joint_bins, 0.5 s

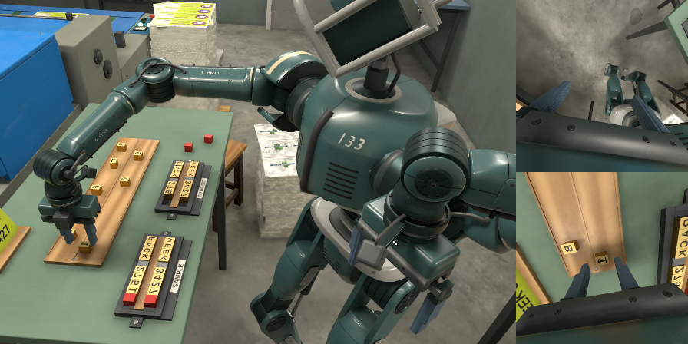R joints 92 36 -109 68 -82 75 -28, 570 -271 938, -1 -1 -100, -85 53 0, 44. L joints 17 119 21 139 -43 91 -129, 223 273 1192, 0 0 -100, 0 -100 0, 110. Torso joints 448. Base. Camera 548 459 1639, -41 -67 -62, -87 50 4

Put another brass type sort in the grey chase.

121 126 127 125 126 121 126 84 128 128 128 128 128 128 128 255 128 128 128 128
